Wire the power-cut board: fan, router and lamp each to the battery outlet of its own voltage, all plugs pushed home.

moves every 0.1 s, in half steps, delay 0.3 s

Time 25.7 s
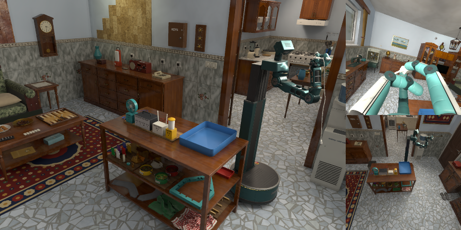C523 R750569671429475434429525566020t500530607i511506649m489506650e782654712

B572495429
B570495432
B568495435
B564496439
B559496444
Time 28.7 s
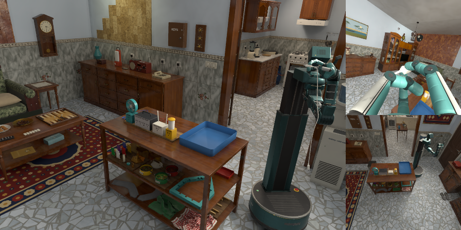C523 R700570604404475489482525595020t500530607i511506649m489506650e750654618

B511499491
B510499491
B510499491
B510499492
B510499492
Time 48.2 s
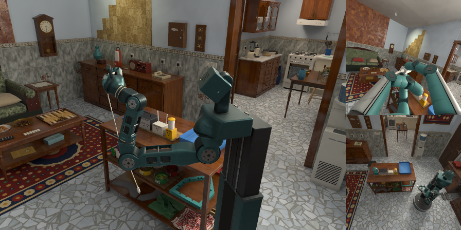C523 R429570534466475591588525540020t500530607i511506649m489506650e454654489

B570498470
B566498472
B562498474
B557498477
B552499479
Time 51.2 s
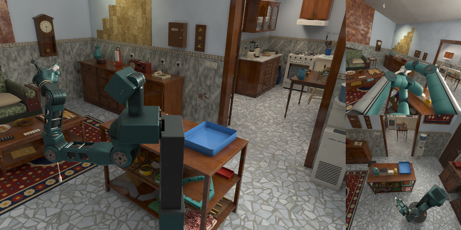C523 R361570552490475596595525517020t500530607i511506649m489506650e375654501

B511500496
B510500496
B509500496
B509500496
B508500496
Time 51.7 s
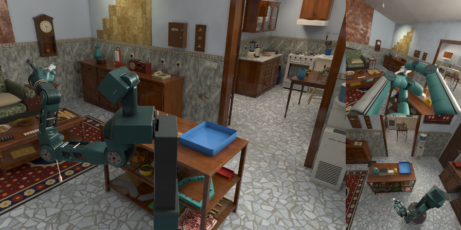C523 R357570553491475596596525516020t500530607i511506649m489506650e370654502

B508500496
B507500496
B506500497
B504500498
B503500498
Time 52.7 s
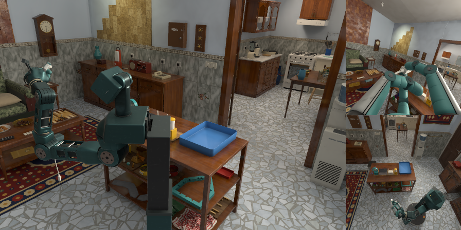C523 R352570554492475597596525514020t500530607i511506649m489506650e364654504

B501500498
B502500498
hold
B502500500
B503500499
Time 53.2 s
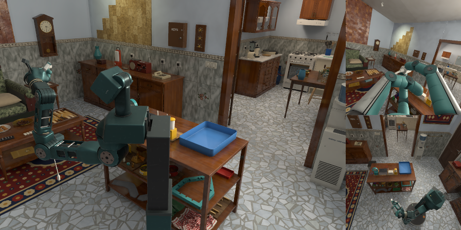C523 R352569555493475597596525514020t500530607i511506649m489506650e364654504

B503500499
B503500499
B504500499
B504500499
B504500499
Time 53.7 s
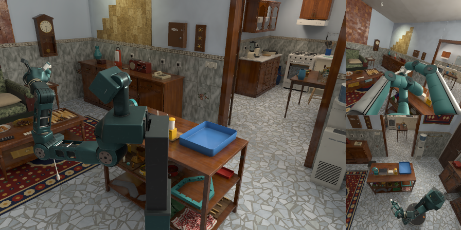C523 R351570555493475597596525513020t500530607i511506649m489506650e363654504

B504500498
B505500498
B505500498
B505500498
B505500498
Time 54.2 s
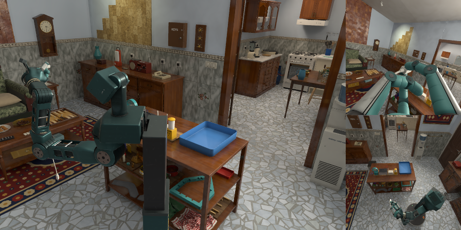C523 R349569556494475597596525513020t500530607i511506649m489506650e360654505

B505500498
B506500497
B506500497
B506500498
B505500498
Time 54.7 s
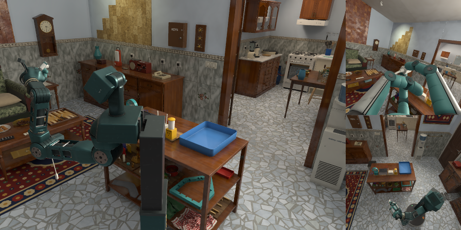C523 R347570557495475597596525512020t500530607i511506649m489506650e358654506

B505500498
B506500497
B506500497
B506500498
B505500498
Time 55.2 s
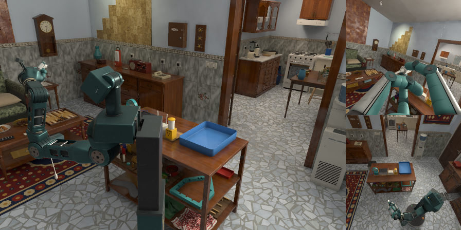C523 R345569558495475597596525511020t500530607i511506649m489506650e355654507

B505500498
B505500498
B505500498
B505500498
B504500498
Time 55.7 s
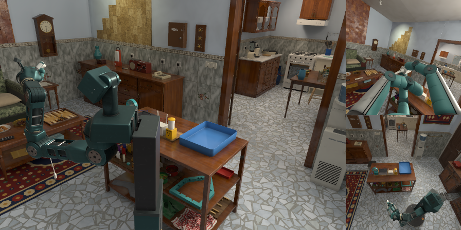C523 R342569559496475597596525510020t500530607i511506649m489506650e352654508

B504500498
B504500498
B504500498
B503500498
B503500499
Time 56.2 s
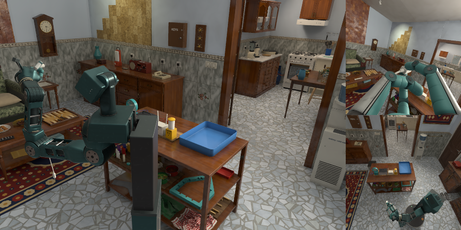C523 R340570560497475597596525510020t500530607i511506649m489506650e350654509

B503500499
hold
B501500499
B501500499
B501500499
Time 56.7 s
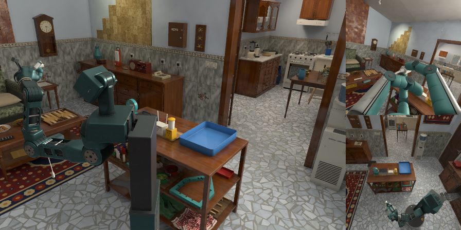C523 R339570560497475597596525509020t500530607i511506649m489506650e349654509

B501500500
B501500499
B503499496
B507499488
B513499479
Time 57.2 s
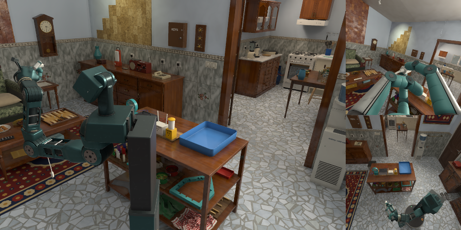C523 R339570561497475597596525509020t500530607i511506649m489506650e349654509

B519499470
R495502505 B524499463
B529498455
B533498448
B538498442
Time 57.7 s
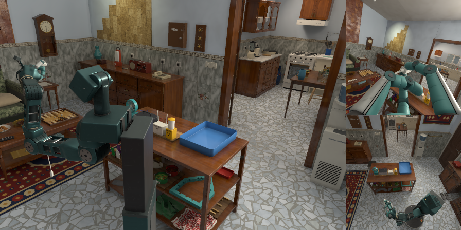C523 R339569573508475596597525499020t500530607i511506649m489506650e344654519

R500500502 B541497436
B544497428
R499502504 B547497424
B549496421
B550496417
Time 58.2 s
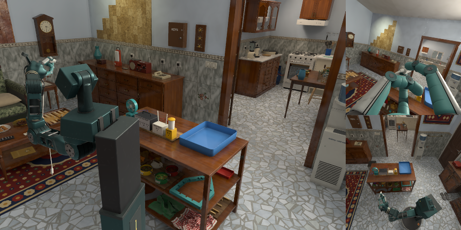C523 R343569600530475592594525476020t500530607i511506649m489506650e335654545

B551496416
B552496417
B552496416
B550496417
B548496420
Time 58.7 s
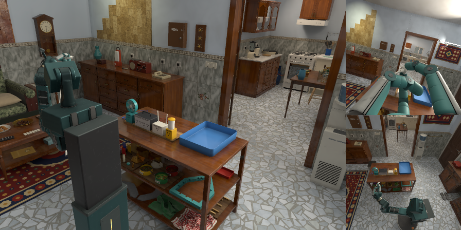C523 R357570631557475578582525449020t500530607i511506649m489506650e333654582

B546496424
B544496429
B541497435
B537497442
B533497448
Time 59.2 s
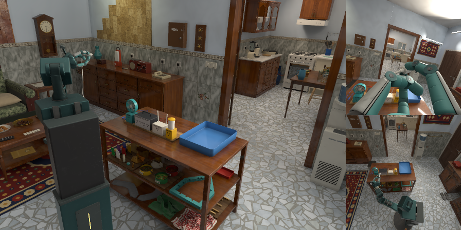C523 R377570654575475561566525429020t500530607i511506649m489506650e342654615

B528498455
R501498496 B523498466
B518499475
B513499482
R497498496 B507499490
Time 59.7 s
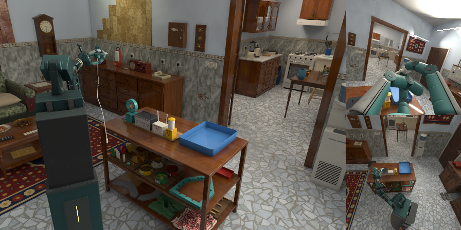C523 R396570668586475545550525417020t500530607i511506649m489506650e353654635

hold
B501499496
B501499495
R500500500 B503499493
B504499492
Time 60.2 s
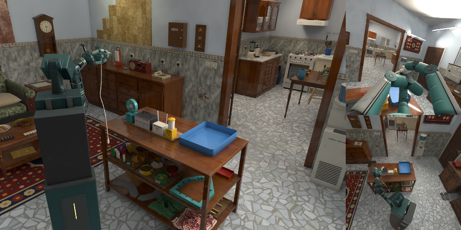C523 R397569669587475542548525416020t500530607i511506649m489506650e354654640

B505499491
B506499491
B507499490
B508499489
B508499488
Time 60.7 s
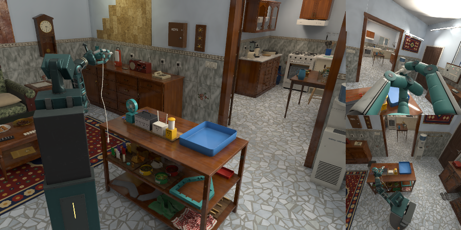C523 R401570671588475539545525414020t500530607i511506649m489506650e357654642

B509499487
B509499486
B510499485
B510499484
B511499484
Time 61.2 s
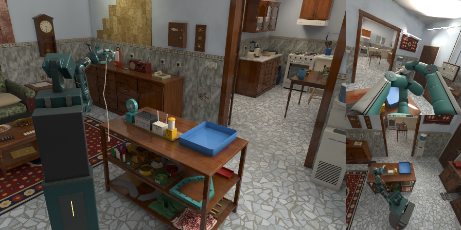C523 R406570673590475535541525412020t500530607i511506649m489506650e361654647

B511499484
B511499484
B511499485
B511499485
B511499485
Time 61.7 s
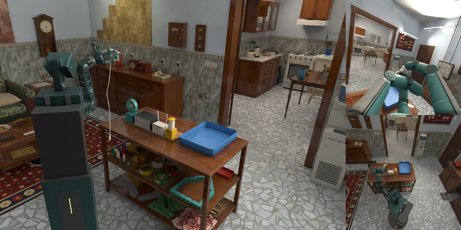C523 R413570676592475529535525410020t500530607i511506649m489506650e366654653

B510499486
B509499486
B509499487
B509499487
B508499489
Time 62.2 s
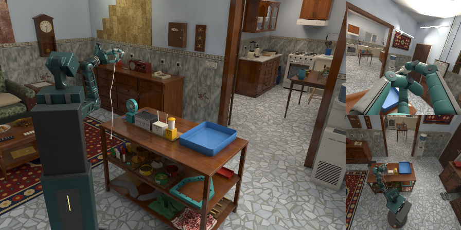C523 R420570679594475523529525408020t500530607i511506649m489506650e371654658

B507499490
B506499491
B505499492
B504499493
B503499493
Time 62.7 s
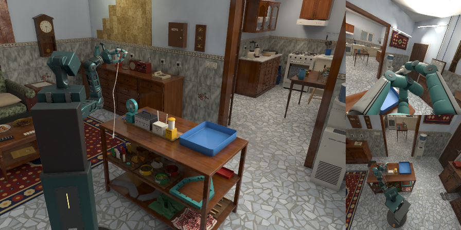C523 R424570680595475519526525407020t500530607i511506649m489506650e375654662

hold
B501499497
hold
B501499497
hold
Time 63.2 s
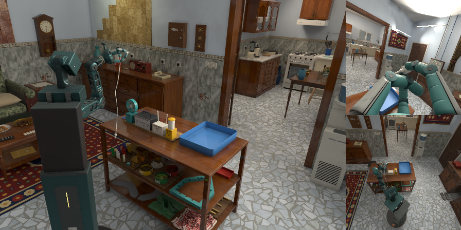C523 R426570681595475518524525406020t500530607i511506649m489506650e377654663

B501499497
B502499497
B502499496
B502499497
B503499497
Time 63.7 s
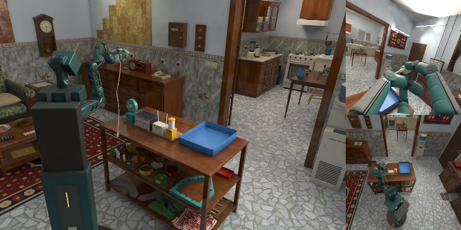C523 R427570681595475517523525406020t500530607i511506649m489506650e378654664

B503499496
B503499496
B504499495
B504499494
B504499495
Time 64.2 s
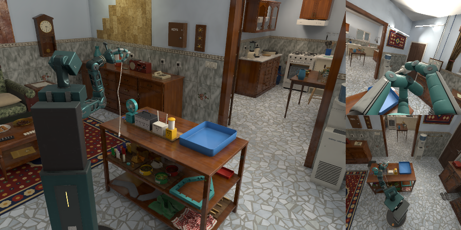C523 R429570681596475515522525406020t500530607i511506649m489506650e379654665

B504499494
B505499492
B505499493
B505499493
B505499493
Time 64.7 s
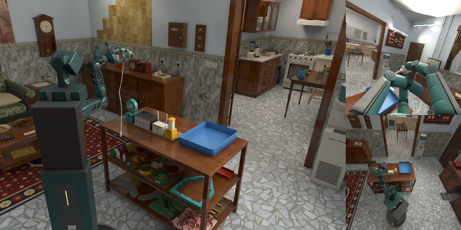C523 R432570682596475513519525405020t500530607i511506649m489506650e382654667

B505499492
B505499491
B505499491
B506499491
B506499492
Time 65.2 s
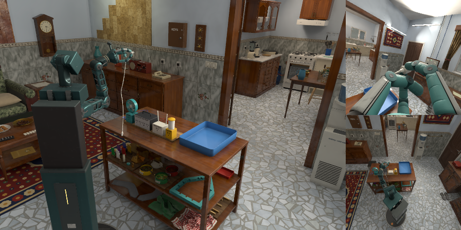C523 R435570682596475510516525405020t500530607i511506649m489506650e385654669

B505499492
B505499492
B505499490
B505499491
B505499492
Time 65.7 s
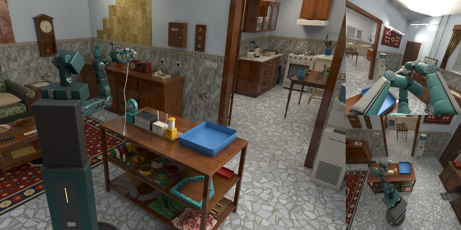C523 R439570683597475507513525404020t500530607i511506649m489506650e388654671

B505499491
B505499492
B504499492
B504499492
B504499491
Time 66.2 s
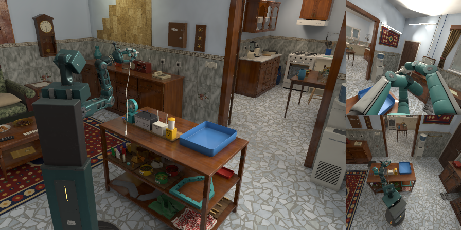C523 R443570684597475504510525404020t500530607i511506649m489506650e391654673

B504499492
B504499493
B503499494
B503499494
B503499494
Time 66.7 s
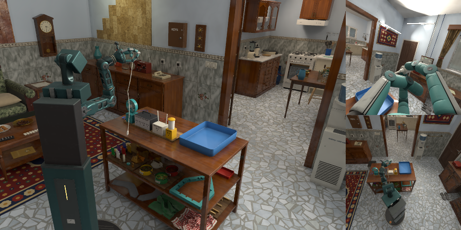C523 R446570684597475501507525403020t500530607i511506649m489506650e394654675

B503499494
B502499496
B502499496
B501499496
B501499497
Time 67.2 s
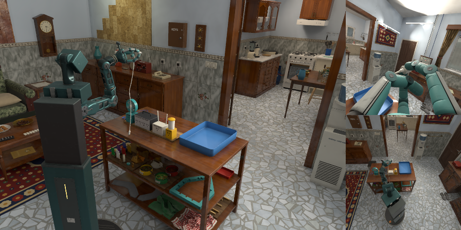C523 R448570684597475499506525403020t500530607i511506649m489506650e396654676

B501499497
hold
hold
B502499496
B508499486
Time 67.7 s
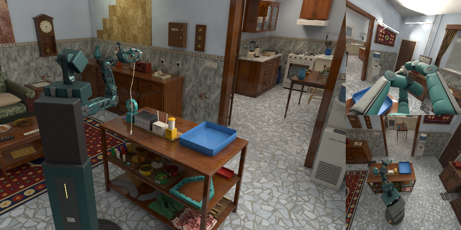C523 R449570684597475498505525403020t500530607i511506649m489506650e397654677

B517499472
B526498461
R507504509 B534498454
R507504507 B540498447
B544498441
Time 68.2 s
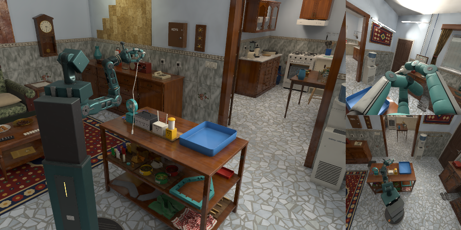C523 R459569680596475489495525403020t500530607i511506649m489506650e408654679

B545498436
B544498436
B541498439
B537499445
B530499456
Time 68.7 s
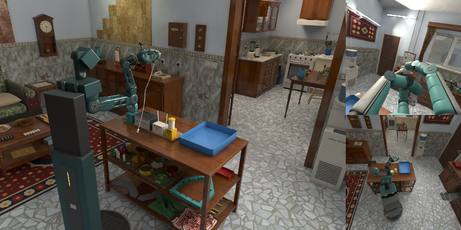C523 R491570676590475463469525408020t500530607i511506649m489506650e437654688

B522500468
R494496497 B513500482
hold
R492496497
hold
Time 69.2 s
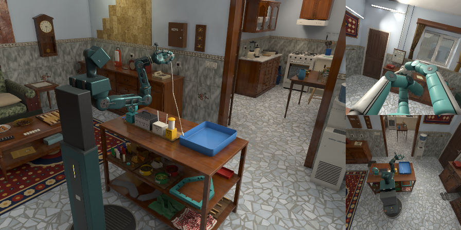C523 R506570672584475452457525413020t500530607i511506649m489506650e456654690

hold
hold
hold
hold
hold
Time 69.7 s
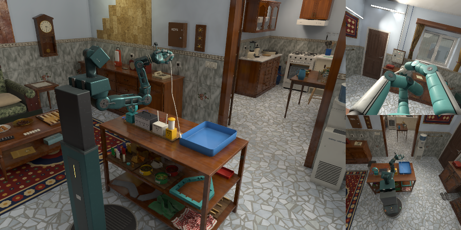C523 R505569671584475452458525413020t500530607i511506649m489506650e456654690

hold
hold
hold
hold
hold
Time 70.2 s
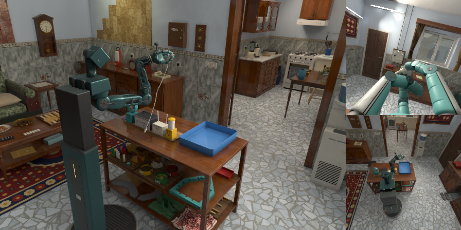C523 R505569671584475452457525413020t500530607i511506649m489506650e456654690

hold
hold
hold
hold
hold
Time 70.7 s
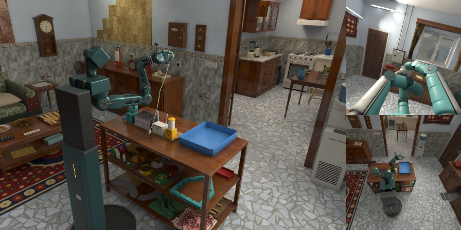C523 R505569671584475452457525413020t500530607i511506649m489506650e456654690

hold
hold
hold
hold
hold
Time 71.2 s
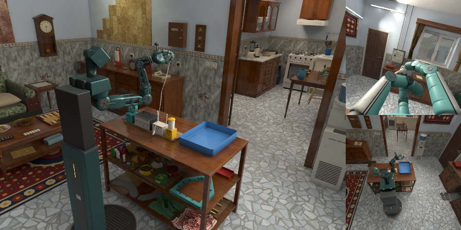C523 R505570671584475452457525413020t500530607i511506649m489506650e456654690

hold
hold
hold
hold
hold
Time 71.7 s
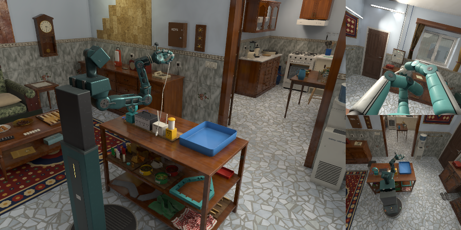C523 R505570671584475452457525413020t500530607i511506649m489506650e456654690

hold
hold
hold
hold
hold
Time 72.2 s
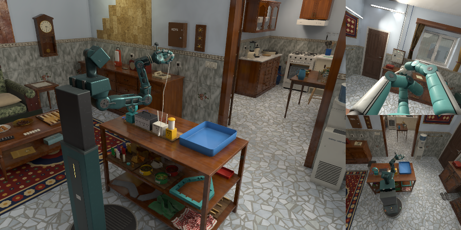C523 R505570671584475452457525413020t500530607i511506649m489506650e456654690

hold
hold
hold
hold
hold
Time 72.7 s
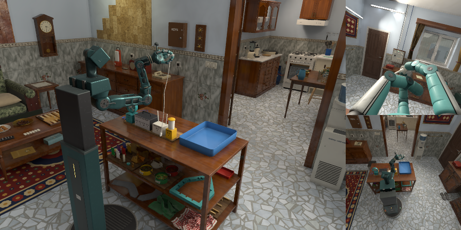C523 R505570671584475452457525413020t500530607i511506649m489506650e456654690

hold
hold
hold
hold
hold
